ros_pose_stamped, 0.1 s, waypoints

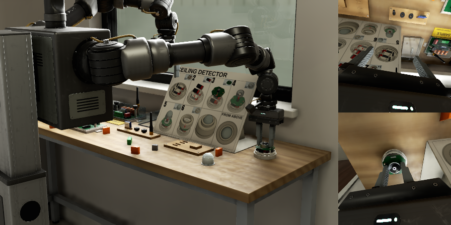R 649 -329 51, 0 0 -100, -23 97 0, 33. L 606 152 248, 0 0 -100, 0 100 0, 110. Base. Camera -606 -1326 526, 62 75 -23, 77 -64 -1
right_pose: {position: {x: 0.6490, y: -0.3288, z: 0.0514}, orientation: {x: 0.115, y: -0.993, z: -0.001, w: 0.000}}
right_gripper: {position: 0.0331}
left_pose: {position: {x: 0.6063, y: 0.1525, z: 0.2481}, orientation: {x: 0.000, y: 1.000, z: 0.000, w: 0.000}}
left_gripper: {position: 0.1100}
base: {forward: 0.0000, left: 0.0000, turn_left: 0.000}

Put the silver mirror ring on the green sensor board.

right_pose: {position: {x: 0.6490, y: -0.3289, z: 0.0502}, orientation: {x: 0.117, y: -0.993, z: 0.001, w: 0.001}}
right_gripper: {position: 0.0457}
left_pose: {position: {x: 0.6064, y: 0.1524, z: 0.2481}, orientation: {x: 0.000, y: 1.000, z: 0.000, w: 0.000}}
base: {forward: -0.0002, left: 0.0000, turn_left: 0.000}
